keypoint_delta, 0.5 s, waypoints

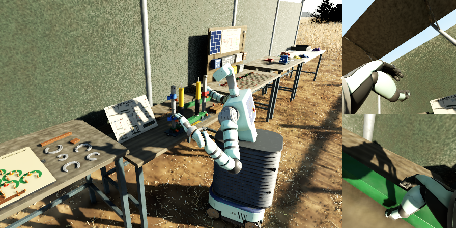R 258 859 2217, -28 94 -21, -61 0 79, 54, tips 13 7 105, 20 72 106, 5 73 105. L 18 529 1100, -62 22 75, 40 91 7, 33, tips 13 -17 104, 20 -62 105, 6 -62 105. Base. Camera 883, -1 41 91, 100 2 0

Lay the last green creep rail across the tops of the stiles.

R501500500485499521515499481t502517500i499488500m498487501 L500500500502504501498496500t500500500i500501500 B500500500
